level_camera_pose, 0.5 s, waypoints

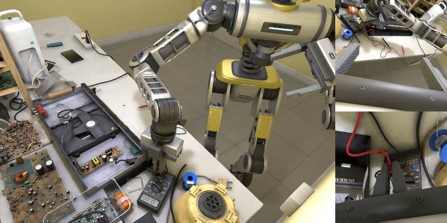R 2 568 377, -6 99 -14, 89 -1 -45, 7. L 316 295 487, -90 43 4, -12 -35 93, 110. Camera 610, 3 67 74, 100 -5 0
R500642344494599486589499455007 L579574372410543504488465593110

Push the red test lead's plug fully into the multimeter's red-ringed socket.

R500642344494599486589499455000 L579574371410543504488464593110
